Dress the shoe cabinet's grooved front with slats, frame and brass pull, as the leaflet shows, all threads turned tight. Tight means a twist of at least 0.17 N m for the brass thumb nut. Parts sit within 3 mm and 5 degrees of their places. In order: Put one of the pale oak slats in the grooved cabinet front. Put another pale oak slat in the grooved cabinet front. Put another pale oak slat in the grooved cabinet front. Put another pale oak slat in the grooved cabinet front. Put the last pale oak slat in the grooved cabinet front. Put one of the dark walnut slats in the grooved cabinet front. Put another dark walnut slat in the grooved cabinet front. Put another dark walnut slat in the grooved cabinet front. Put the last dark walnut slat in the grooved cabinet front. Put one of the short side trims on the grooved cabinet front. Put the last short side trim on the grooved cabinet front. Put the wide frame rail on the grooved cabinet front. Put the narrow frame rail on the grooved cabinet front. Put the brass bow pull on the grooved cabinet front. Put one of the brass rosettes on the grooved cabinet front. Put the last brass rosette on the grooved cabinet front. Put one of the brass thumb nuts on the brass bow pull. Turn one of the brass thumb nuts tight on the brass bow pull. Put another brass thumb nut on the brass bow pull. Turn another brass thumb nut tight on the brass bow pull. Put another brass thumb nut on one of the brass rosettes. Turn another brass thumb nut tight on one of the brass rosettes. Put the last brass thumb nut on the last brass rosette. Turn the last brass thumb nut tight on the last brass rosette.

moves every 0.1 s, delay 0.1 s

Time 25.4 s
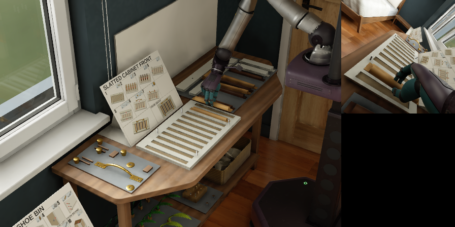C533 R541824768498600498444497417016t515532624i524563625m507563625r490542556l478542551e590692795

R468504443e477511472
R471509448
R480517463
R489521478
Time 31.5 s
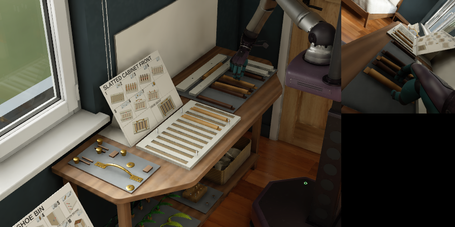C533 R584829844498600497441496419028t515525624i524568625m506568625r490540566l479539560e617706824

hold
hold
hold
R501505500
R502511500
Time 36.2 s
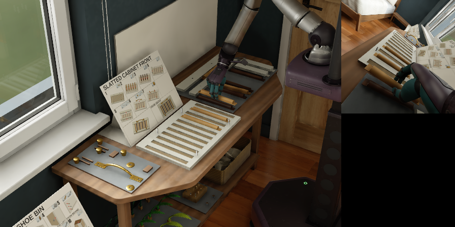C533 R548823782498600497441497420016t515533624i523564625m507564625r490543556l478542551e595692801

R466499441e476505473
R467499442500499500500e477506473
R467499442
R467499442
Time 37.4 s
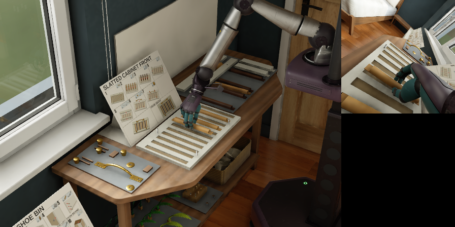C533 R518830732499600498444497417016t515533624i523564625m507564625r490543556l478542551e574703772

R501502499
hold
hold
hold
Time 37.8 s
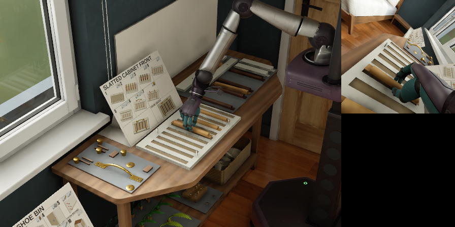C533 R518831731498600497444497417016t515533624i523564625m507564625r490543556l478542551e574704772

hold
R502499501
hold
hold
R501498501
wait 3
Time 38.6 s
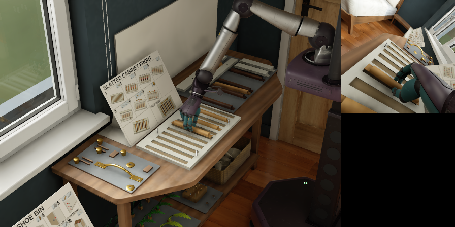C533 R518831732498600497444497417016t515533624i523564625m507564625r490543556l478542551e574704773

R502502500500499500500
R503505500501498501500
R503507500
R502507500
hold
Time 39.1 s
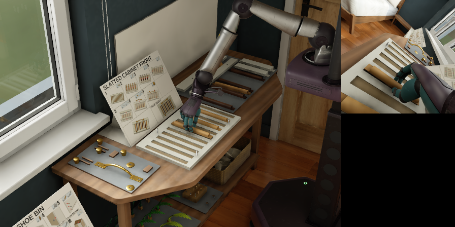C533 R518833732497600498445497416016t515533624i523564625m507564625r490543556l478542551e573706773

Rt500507498i500497500m499496499
hold
hold
hold
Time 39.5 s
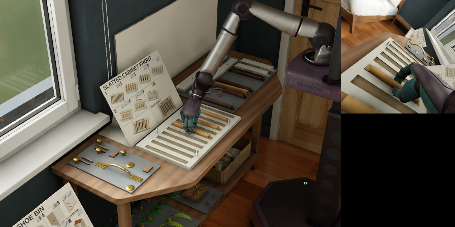C533 R519833732497600498445497416016t515533624i523564626m506563625r490543556l478542551e573706773

Rt500505499i500497499m500497499
R501499500t500502500i500499500m500499500
Rt500499500i500501500m500501500
R502497501t500498500i500502500m500502500
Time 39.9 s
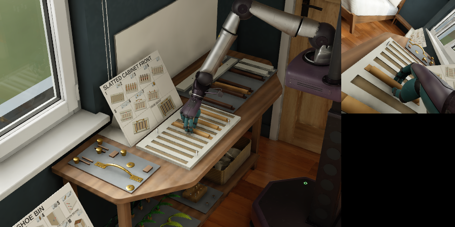C533 R518833732497600498445497416017t515532624i524564626m506564625r490543556l478542551e573706773

R503488503
R506478508
R514475523t500499500r500499502l500500502e512477514
R523479539t500498500r500498506l500499503e517478527
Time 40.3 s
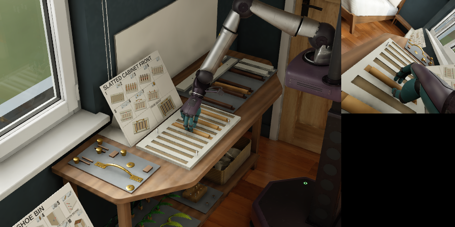C533 R519829733497600498445497416020t515531624i524566626m506566625r490543556l478542551e575701774

R531488553500499500500r500498504l501497505e520484536
R534494559r500498507l501498505e521489538
R536498561l500500503e522493537
R536499561499499499500r500499505l500500503e522494534
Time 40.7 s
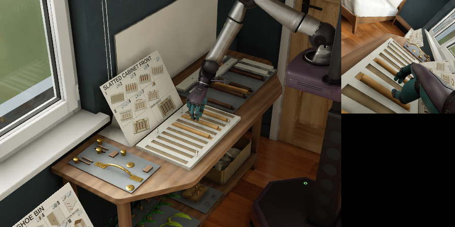C533 R530825753497600498446497416022t515529624i524566626m506566625r490540564l479539557e583696787

R536500562i500499500r500500502
R536500562l501499502
R537500562500498500500
R536500561e521498526
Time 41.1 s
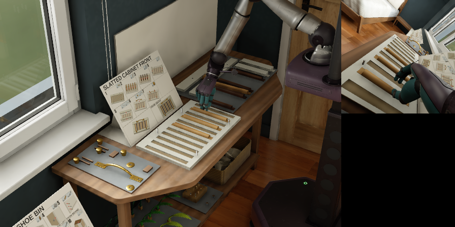C533 R540825771498600497447497415022t515529624i524565626m506566625r490540566l479539559e590694797

R536499562500498500500e521500525
R535499562e521502525
R536500562500499499500e520503523
R536500561500499499500e520505522
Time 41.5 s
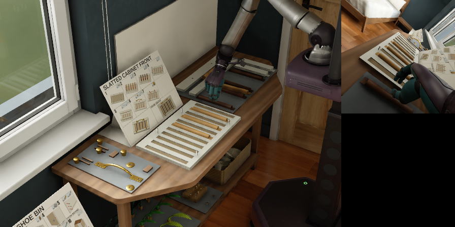C533 R552825791497600497448496414021t515529624i524565626m506566625r490540566l479539559e598694806

R536500561e519507521
R536500561e519509521
R536500560500499499500e519511521
R533501557
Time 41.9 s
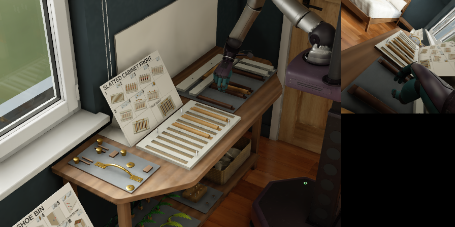C533 R564825812498600497449496414021t515529624i524565626m506566625r490540566l479539559e604696813

R526507544
R518513530500499500500
R509512514
R505507506
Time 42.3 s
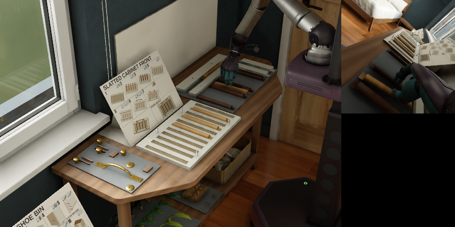C533 R572828826498600497450496413021t515529624i524565626m506566625r490540566l479539559e608702818

hold
hold
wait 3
R499499499
hold
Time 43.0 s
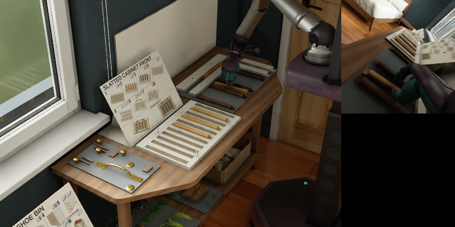C533 R572829827498600497450496413021t515529624i524565626m506566625r490540566l479539559e608702818

R499500499
R500500499
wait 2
R502501500t500499500i500499500
R502503500500501500500t500504499i500497499m500498499r500500499l500500499
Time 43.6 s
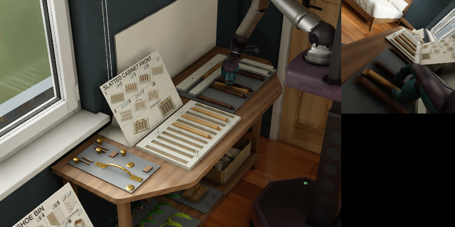C533 R572829827498600497450496413021t515529624i524565626m506566625r490540566l479539559e607703818

R502509500t500499501i500499500m501500500r500500501l500500501
R501513499t500501500i500499500m500499500r499500500l500500501
R499512497t500498500i500501500m500501500r500500501l500500501
R498506495t500497500i500504500m500503500
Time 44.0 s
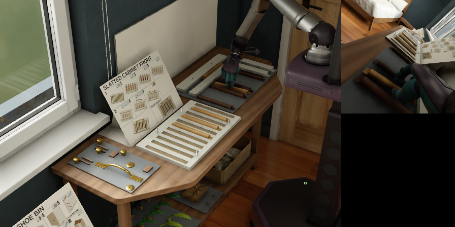C533 R572832827498600497450496414020t515529624i524563625m506565625r490540566l479539560e607706819

R497502492t500495500i500506500m500505500
R497499492
R496499492t500497500i500503500
R496499493
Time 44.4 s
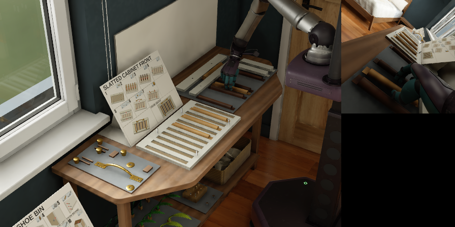C533 R571834825498600497450496414029t515525624i524569625m506569625r490540567l479539560e606705818

hold
R499500496
hold
hold
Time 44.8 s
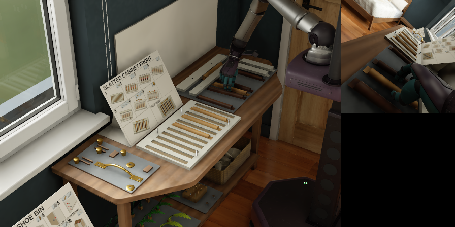C533 R570833823498600497450496414031t515524624i524570625m506569625r490540567l479539560e606705817

Rm500501501
hold
R502500501500501500500t500502500i500499500m500500501r500500499
R502500502500503500500t501507499i500497499m500498499r500500498l500501498
R503500504500505500500t501509499i500496499m500497499r500500497l501500497
R503500504500506500500i500496499m500496498r500500497l501500497
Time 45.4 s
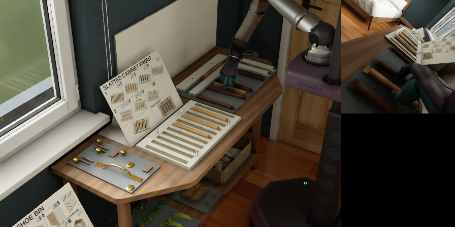C533 R571834824498600497447496415024t516529623i524567625m506568625r490540565l479539558e606705818

R503501504500505500500t500505499m500497499r500500497l501501497
R502503502t500503499i500497500r500500497l501500497
Rt499497501i500502501m500502501r500500503l500500503
R501502500t500500501i500501501m500500501r500500503l500499503
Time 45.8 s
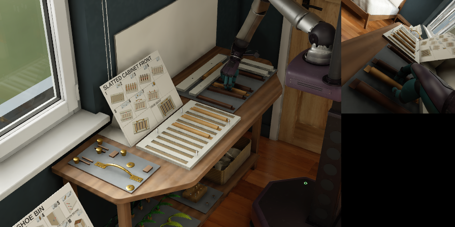C533 R571834825498600497444496417016t516533623i524564624m506565624r490540562l479540555e607706819

Rt500503500i499499500m500499500r499501499l500501500
Rt500506499i499497500m500497500r500500497l500500497
Ri500497499m500497499r500500497
Ri500497499m500496499r500500497l500500498
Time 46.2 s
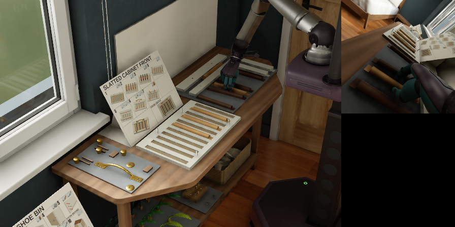C533 R571835825498600497444496417017t515534623i523565625m506565625r490540562l479539555e607706819

R500493499t500505499i500496499l501501498e504495501
R500482499r500500497l501501498
R496472492r500501497l500501498
R488467478t501506498l500501498
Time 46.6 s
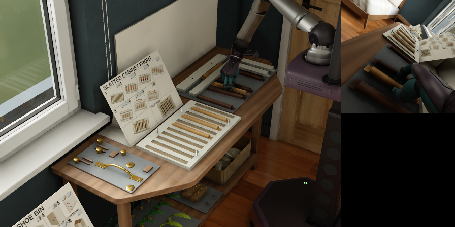C533 R571832825498600497444496417016t515533624i523564625m506564624r490540559l479540553e608702818

R478471462t501507498
R471481449
R467491442r500501499l500501499e482486479
R466497439e481492480
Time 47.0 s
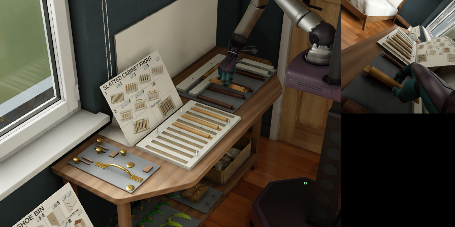C533 R564823813498600497444496417016t516533624i524564625m506564624r490541557l479541552e604693811

R465499438e481495480
R466499438r499501499
R466499438
R465499439
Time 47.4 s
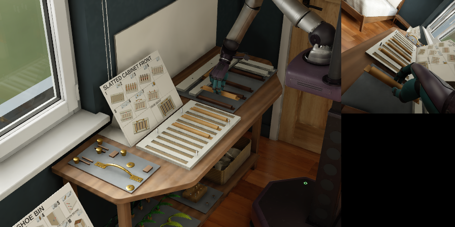C533 R552823792498600497444497417016t516533624i524564625m506564624r490542556l478542551e597692803

R465499438e478502476
R465499439
R465499438
R465499439
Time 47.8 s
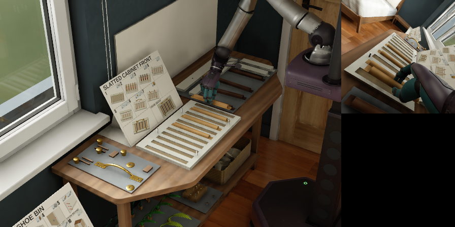C533 R540823772499600497444497417016t516533624i524564625m506564624r490542556l478542551e589693794

R466499439
R466498439e478508466
R466498439e479508464
R465499439e479510461
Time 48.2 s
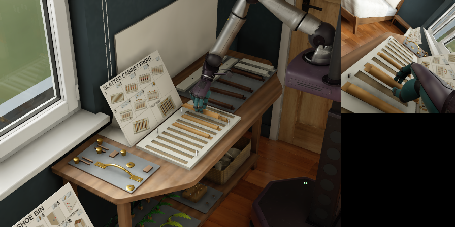C533 R528823751499600497444497417016t516533624i524564625m506564624r490542556l478542551e581695782

R465499439e479511457
R465499439e480512453
R466501440e482514452
R468505442e483520453
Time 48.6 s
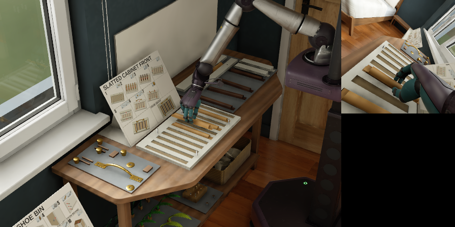C533 R514823728499600497444497417016t516533624i524564625m506564624r490542556l478542551e574699767

R474512452e486524460
R483520469
R492520484
R498513495500500501500
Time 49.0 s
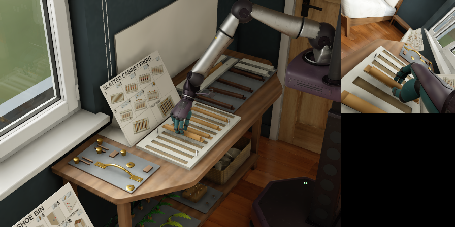C533 R507828716499600497444497417016t516533624i524564625m506564624r490542556l478542551e570707756

hold
hold
hold
hold
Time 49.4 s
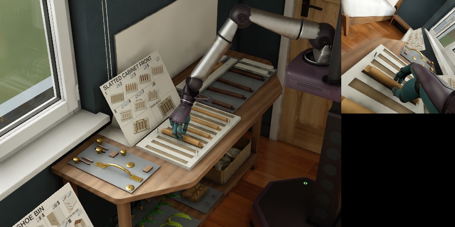C533 R507830715498600497444496417016t516533624i524564625m506564624r490542556l478542551e570708756

hold
R502499501
hold
R502499501
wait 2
R502502500
R503506500501501500500
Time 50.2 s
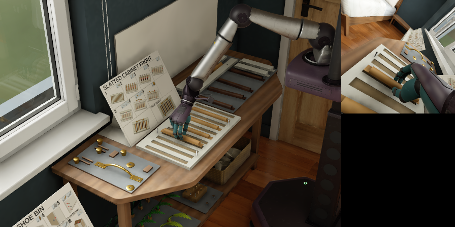C533 R507831715498600497444496417016t516533624i524564625m506564624r490542556l478542551e570708757

R503508499
R502508499
hold
hold
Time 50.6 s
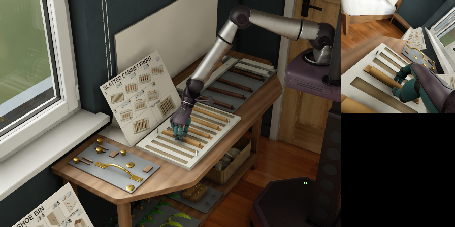C533 R507833715498600498443497418016t516533624i523564625m506564624r490542556l478542551e569710756

hold
Rt500505499i500498500m500498500
R501499500t500502500i500499500m500499500
Rt500499500i500501500m500501500
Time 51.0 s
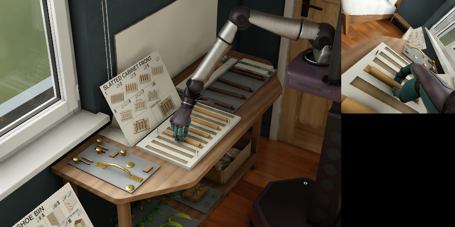C533 R507833715498600498443497418016t516533624i524564625m506564625r490542556l478542551e569710756

R501497501
R502487502
R503477505500501500500t500498500r500498510l501497509
R507471520500506500500t500503500i500498500m500499500l501497508
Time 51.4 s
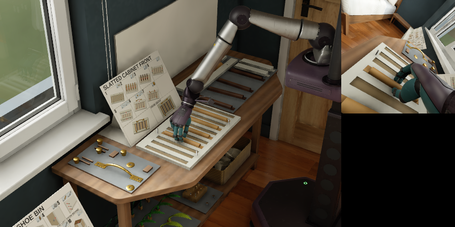C533 R507832715498600498443497418018t516532624i524565625m506565625r490542556l478542551e570707756

R512473538500511500500t500507498i500496499m500497499r500499505l501499504e513472533
R516482555500515500500t499500500i500499500m500500501r500500503l500500502
R519490563500517500500t500503500i500498500m500498500r501500500l501500500
R520496566500518500500t500494502i500501501m500500501r500500502l500500502
